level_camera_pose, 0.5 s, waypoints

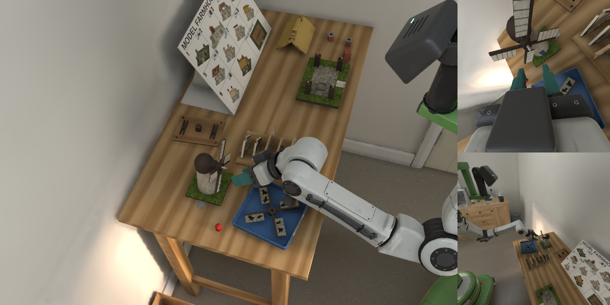R -49 1027 600, -69 69 21, 60 40 69, 36. Camera 1983, -7 83 55, 100 8 0
R488757400431569521560540569036

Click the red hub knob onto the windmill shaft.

R489756393431571515571570500036
